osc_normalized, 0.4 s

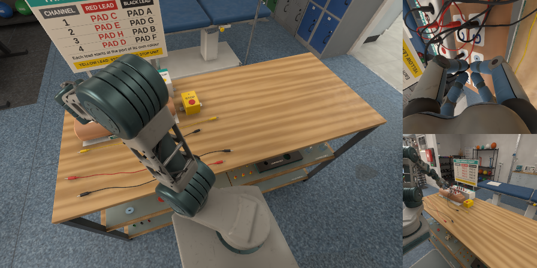R 595 340 969, 63 9 -77, -55 75 -36, 15, tips 0 -18 157, 14 0 155, 0 16 155, -18 0 157. Base. Head -18 56. Camera 8 141 1526, 53 -17 -83, -31 -95 0

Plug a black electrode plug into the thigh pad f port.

[-0.006, -0.009, -0.111, -0.010, -0.028, -0.013, 0.84, 0.000, 0.000, 0.000, 0.000, 0.000, 0.000, 0.000, 0.000, 0.000, 0.000, 0.000, 0.000, 0.000, 0.000, 0.000, 0.000, 0.000]
